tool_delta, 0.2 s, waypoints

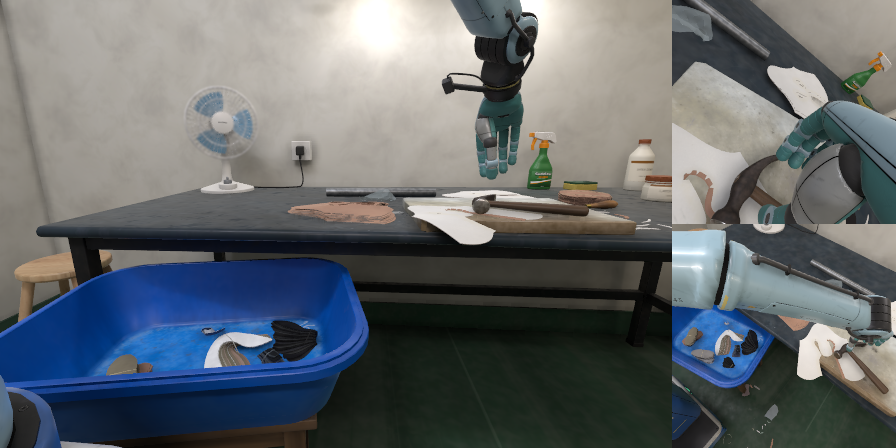R 340 48 709, 11 99 -5, 33 1 94, 54, tips 18 20 148, 25 91 149, 5 92 149, -15 92 145, -33 95 130. Camera 865, 0 23 97, 100 1 0

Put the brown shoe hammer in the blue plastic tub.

R491510504499499501501t500500500i500500499m500500500r500500500l500500500
